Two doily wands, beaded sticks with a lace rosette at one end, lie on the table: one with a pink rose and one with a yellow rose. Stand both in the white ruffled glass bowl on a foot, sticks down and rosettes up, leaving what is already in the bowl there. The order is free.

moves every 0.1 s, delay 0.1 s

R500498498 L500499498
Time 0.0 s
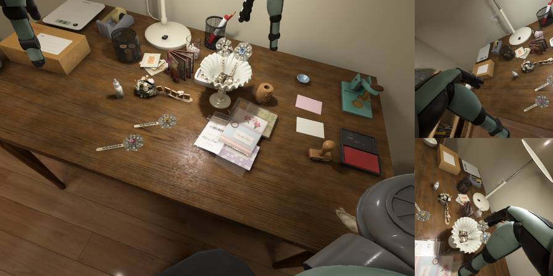C556 R529557354500600500455500589081t513490603i518589604m503590605e608530309 L451544319500600500545500411081t513510603i518411604m503410605e401507254

Rm500499500
Ri498500500m500484499
Ri496500500m500463488 L499498499
Ri496500500m501453468
Ri497500500m502466463
hold
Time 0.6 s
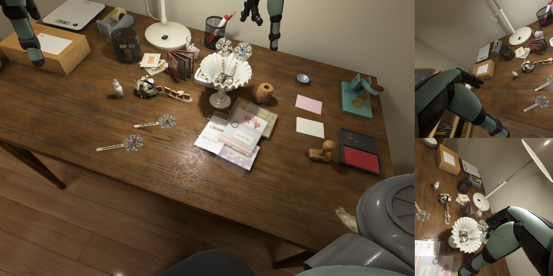C556 R529557354500600500455500589062t513490603i513589604m505538572e608530309 L451544319500600500545500411081t513510603i518411604m503410605e401507254

hold
Rm500499494
hold
R495504499500501501500t500506501i500495501
R487513500499501502500t500509500i500490498
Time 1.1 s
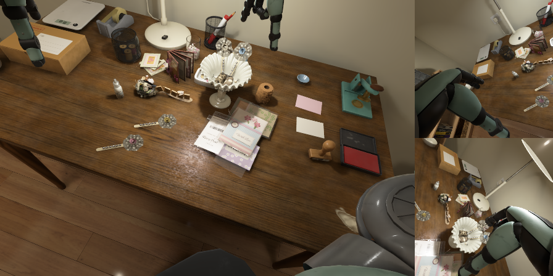C556 R527559354499600499456500590056t513493604i513585605m505536563e608531309 L451544319500600500545500411081t513510603i518411604m503410605e401507254

R479522501498502504500t500511495i500488493
R473529501498503505500t500513488i500487486
R470532501498504506500t500511487i500489489
R469532501498504506500t500511491i500490494
R468531501498504506500t501511496i501490499
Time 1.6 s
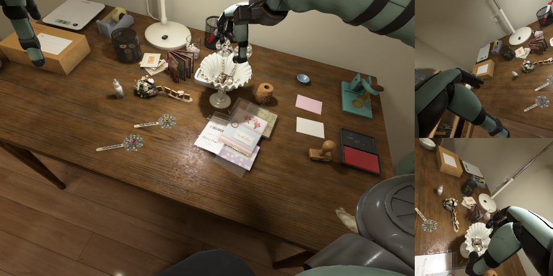C556 R512576355489599495462501592026t513512591i513565591m505536563e599543320 L451544319500600500545500411081t513510603i518411604m503410605e401507254

R468531501498503506500t501510499i501495500
R468532501498503506500t501504500i501495500
R468532501498504507500
R468531501499504507500t500499500
R469532501499504506500t500501500i500499500
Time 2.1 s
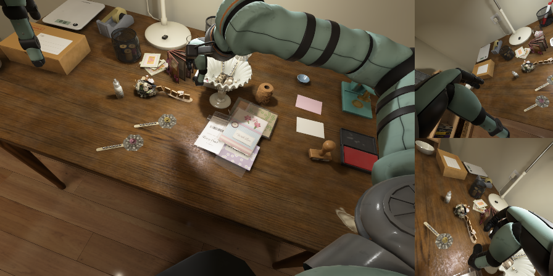C556 R494594357477597492468501595017t514518591i514558591m505536563e587560328 L451544319500600500545500411081t513510603i518411604m503410605e401507254

R469533501499504506500t500503500
R470533502499504507500t500501499i500498499m500500499
R471534502499504507500t500504498i501495498m500500498
R472535501499503506500t500501500i500499500m501500500
R477534501499503506500t500503500i500498500m500500499
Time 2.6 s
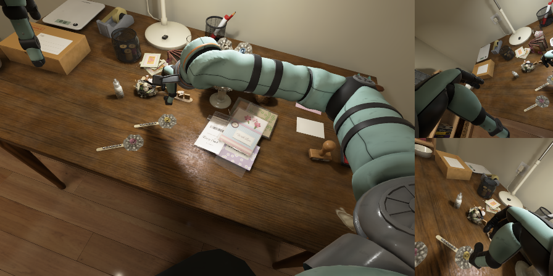C556 R479611358467594490474501596012t514521590i515555590m505536561e574577328 L451544319500600500545500411081t513510603i518411604m503410605e401507254

R482532501499504506500t500500501i499503501m500500501
R488527500500503504500
R494520499501501502500t500499500
R498513499t500499500
R500505500500501501500
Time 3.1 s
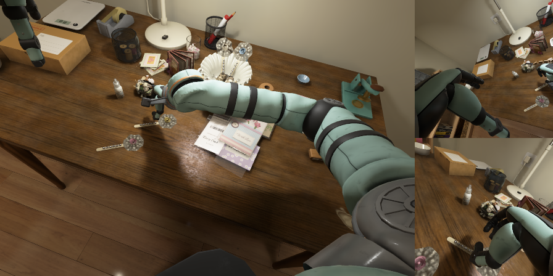C556 R473625358461592491477500597013t514522590i514558591m505536562e569587324 L451544319500600500545500411081t513510603i518411604m503410605e401507254

hold
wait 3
R500497498
R500496498
hold
hold
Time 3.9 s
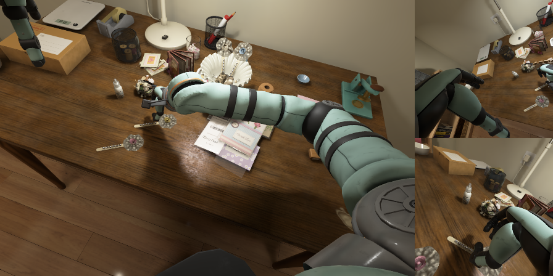C556 R473625358460591491478500597014t514521591i514558591m505536562e569587324 L451544319500600500545500411081t513510603i518411604m503410605e401507254

R500500499
R501508499
R501517499
R501522499
R501524499501501500500
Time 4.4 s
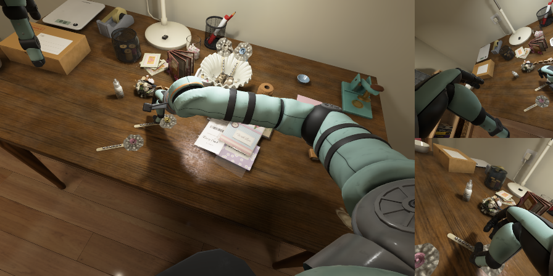C556 R473631358460591491478500597014t514521591i514558591m505536562e569590322 L451544319500600500545500411081t513510603i518411604m503410605e401507254

R501520499
R500515499
R500510499
R500506499
hold
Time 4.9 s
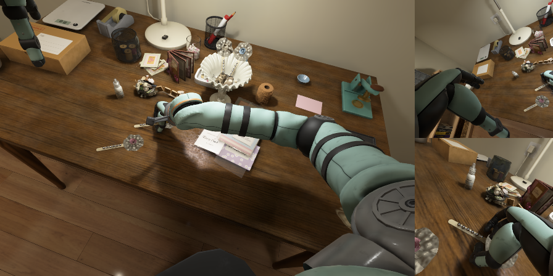C556 R473640358460591492478500598014t514521590i514558591m505536562e568594320 L451544319500600500545500411081t513510603i518411604m503410605e401507254

R500502499
hold
Ri500500501
Rt500502501i500498501 L500499499
Rt500504501i500496501
Ri501495501
Rt500504500i501495500
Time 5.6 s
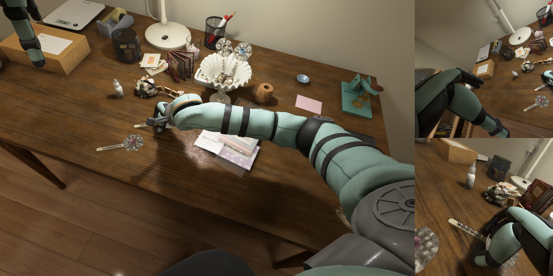C556 R473640359460591492478499598011t515523590i514556591m505536562e568594320 L451544319500600500545500411081t513510603i518411604m503410605e401508254

Ri500495500
Ri500495500
Rt499502501i500496501
Rt499503501i500496501
Ri500496500
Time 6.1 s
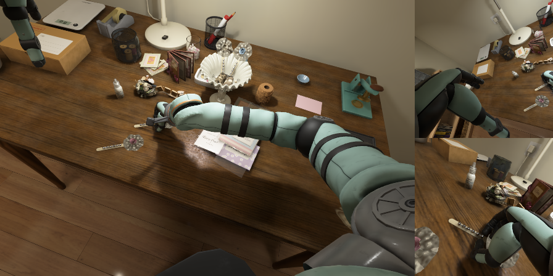C556 R473640359460591492478499598004t515526590i515548592m505536562e568594320 L451544319500600500545500411081t513510603i518411604m503410605e401507254

Rt499503500i500495500
Rt499504500i501495500
Rt499500500i500499500
Rt500502498i501498498m500500498
Rm500500497
R500501499
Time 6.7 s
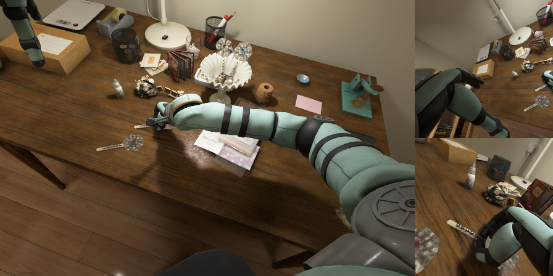C556 R473640359460591492478499598002t516527590i516546591m505536561e568594320 L451544319500600500545500411081t513510603i518411604m503410605e401507254

R500497499m500500497
R500493499
R500486499t499503500m500500498
R500480498
R500474499t500502500e501487508
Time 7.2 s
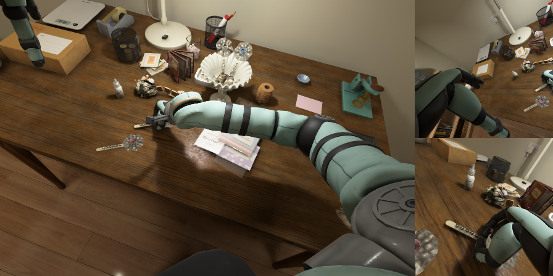C556 R473635358460591492479499598001t515528590i516546591m505536557e568593321 L451544318500600500545500411081t513510603i518411604m503410605e401507254

R500473499i500498499
R500483499
R500493499
hold
hold
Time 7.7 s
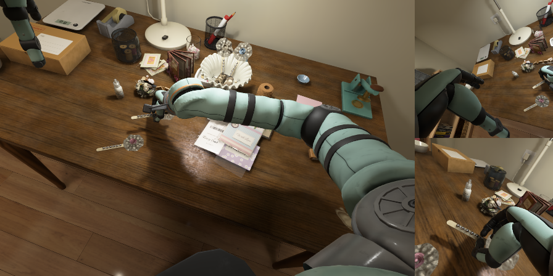C556 R473628358460591492478499598001t515528590i516546591m505536557e569589323 L451544319500600500545500411081t513510603i518411604m503410605e401507254

R504487500500501496500
R508473502501502492500
R512463505502502489500
R518458507502502487500
R523458509502502486500
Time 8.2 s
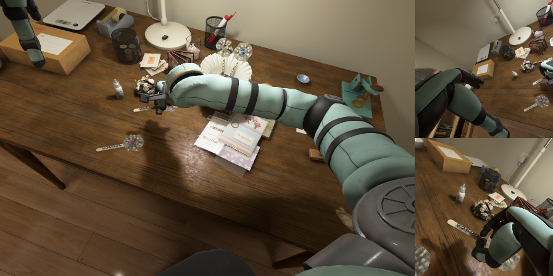C556 R479614361474596495482500598001t515528590i516546591m505536557e569580328 L451544319500600500545500411081t513510603i518411604m503410605e401507254

R528460511503503485500t500503499
R532464513503503485500i500497500
R534467515502503485500t500504498i500497499m500501499
R537471516501503485500
R539474516501503485500i501496498
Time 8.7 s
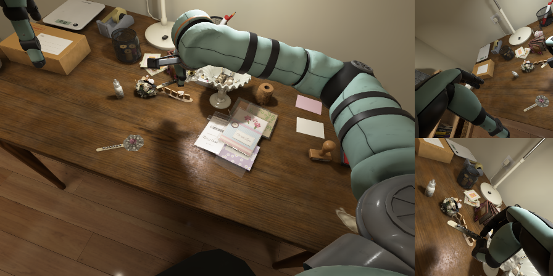C556 R498597369501600500487500599001t515528590i516546592m505537556e574564332 L451544319500600500545500411081t513510603i518411604m503410605e401507254

R541478517502503485500
R542482518502503486500
R542486518501503486500
R543490518501503485500
R543495518502503485500
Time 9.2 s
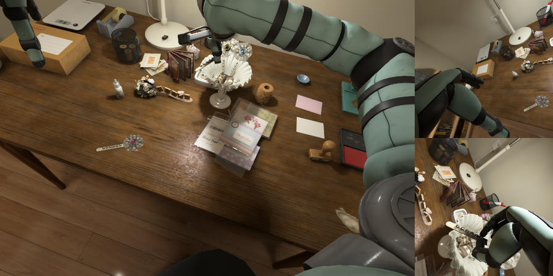C556 R522588379527596501492501600001t515528590i516546592m505537556e582554330 L451544319500600500545500411081t513510603i518411604m503410605e401507254

R542499518502503486500
R538503515501502487500
R533507513501502488500
R525508510501502491500
R516506506501501494500
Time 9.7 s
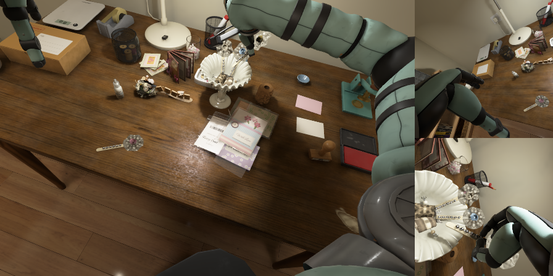C556 R542591388548588501497500600001t515528590i516546592m505537556e588553328 L451544319500600500545500411081t513510603i518411604m503410605e401507254

R508503502500500496500t501503499
Ri500497498
hold
Rm500500501
hold
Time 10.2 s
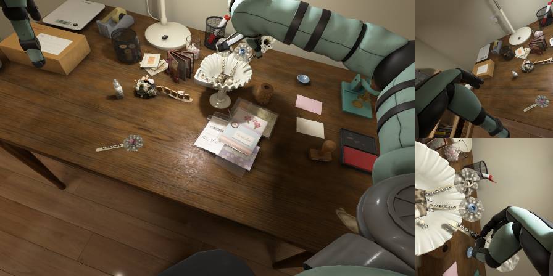C556 R544592389551586501497500600002t516528591i516546592m505537556e588554327 L451544318500600500545500411081t513510603i518411604m503410605e401507254

hold
hold
R499498498
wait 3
R496510498500493504500
R492522497500487506500
